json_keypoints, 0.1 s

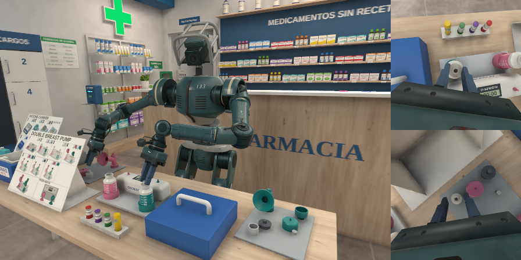R 456 -424 94, 40 -19 -90, -44 -90 0, 38. L 549 47 135, 43 -15 -89, -34 -94 0, 28. Base. Camera 1165 629 522, -84 -49 -23, -50 87 -2
{"right": {"points": [407.7, -401.2, 201.3, 468.2, -398.1, 93.7, 442.9, -450.1, 93.5]}, "left": {"points": [497.7, 65.1, 242.4, 540.8, 24.8, 135.2, 556.9, 69.5, 135.4]}, "base": [0.0, 0.0, 0.000]}

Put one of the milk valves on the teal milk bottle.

{"right": {"points": [408.2, -400.4, 194.7, 466.5, -401.8, 87.2, 445.7, -444.8, 87.0]}, "left": {"points": [497.0, 67.4, 250.8, 539.1, 26.0, 143.7, 556.3, 70.3, 143.9]}, "base": [-0.2, 0.1, 0.000]}
